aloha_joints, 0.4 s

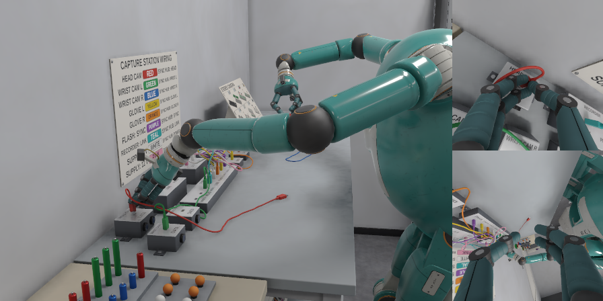R joints 67 91 -64 92 -33 77 16, 414 -309 1005, -12 74 -67, -97 7 24, 23, tips 0 -21 145, 12 19 147, -12 19 147. L joints 65 55 -54 72 -132 48 -20, 709 326 882, 69 1 -72, 37 -87 34, 0, tips 0 9 145, 12 -7 146, -12 0 145. Torso joints 473. Base. Camera 201 1360 1275, 25 -94 -24, -97 -25 -3
[1.132, 0.953, -0.950, 1.261, -2.302, 0.832, -0.343, 0.00, 0.000, 0.009, 0.145, 0.012, -0.007, 0.146, -0.012, 0.000, 0.145, 1.175, 1.592, -1.123, 1.603, -0.581, 1.340, 0.279, 0.18, 0.000, -0.021, 0.145, 0.012, 0.019, 0.147, -0.012, 0.019, 0.147, 0.473, 0.000, 0.000, 0.000]

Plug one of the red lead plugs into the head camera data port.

[1.128, 0.970, -0.935, 1.253, -2.230, 0.825, -0.380, 0.00, 0.000, -0.004, 0.140, 0.012, 0.003, 0.142, -0.012, 0.003, 0.142, 1.177, 1.594, -1.122, 1.605, -0.581, 1.340, 0.281, 0.18, 0.000, -0.020, 0.145, 0.012, 0.019, 0.147, -0.012, 0.020, 0.147, 0.473, 0.000, 0.000, 0.000]
